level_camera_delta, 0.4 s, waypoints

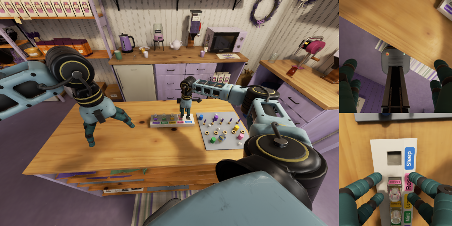R 97 545 510, -1 100 0, 1 0 -100, 39, tips 19 -28 131, 19 28 131, -19 27 131, -19 -27 131. L -199 324 224, 0 100 0, 84 0 54, 112, tips 19 66 131, 19 -66 131, -19 -66 131, -19 66 131. Head -33 47. Camera 637, 0 73 68, 100 0 0

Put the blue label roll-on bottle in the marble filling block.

R576455450499486499503t500499500i500502500m500501500r500499500 L501500500 E504501
